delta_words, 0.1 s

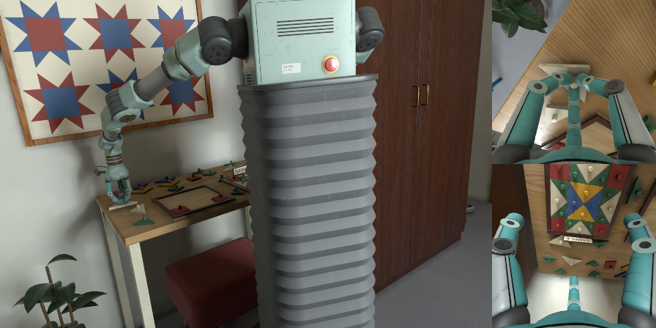R 30 228 1456, 0 100 0, -98 0 -18, 142, tips 0 -82 147, 71 41 147, -71 41 147. L -538 431 1244, 0 100 -1, -27 1 96, 8, tips 0 13 146, 10 -5 147, -10 -6 147. Base. Camera 462, -2 26 97, 100 9 0

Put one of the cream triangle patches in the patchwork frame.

R right 0 tipaway 0 L right 11 up 28 near 2 close 8t500492496i489506493m512507493
